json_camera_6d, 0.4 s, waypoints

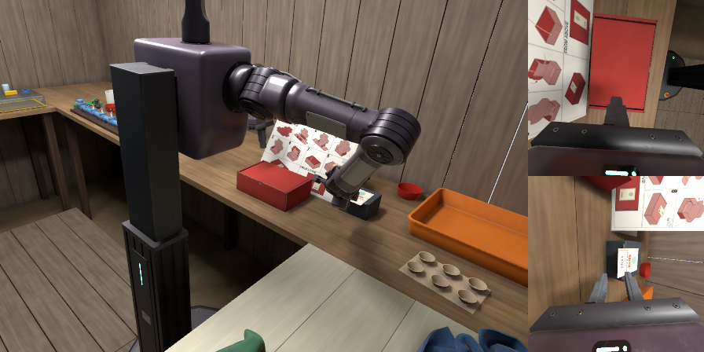R 294 78 1203, 36 28 89, 36 -92 14, 31. L -4 -126 1412, 10 94 31, -64 30 -71, 0. Base. Camera 698, 6 -90 -44
{"right": {"position": [0.294, 0.078, 1.203], "rotation": [-0.861, -0.266, 0.433, 0.356, -0.924, 0.142], "gripper": 0.031}, "left": {"position": [-0.004, -0.126, 1.412], "rotation": [0.763, 0.127, -0.633, -0.638, 0.303, -0.708], "gripper": 0.000}, "base": [0.000, 0.000, 0.000]}

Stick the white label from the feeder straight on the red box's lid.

{"right": {"position": [0.316, 0.092, 1.252], "rotation": [-0.850, -0.314, 0.422, 0.228, -0.943, -0.242], "gripper": 0.031}, "left": {"position": [-0.003, -0.126, 1.413], "rotation": [0.763, 0.128, -0.633, -0.638, 0.303, -0.708], "gripper": 0.000}, "base": [0.000, 0.000, 0.000]}
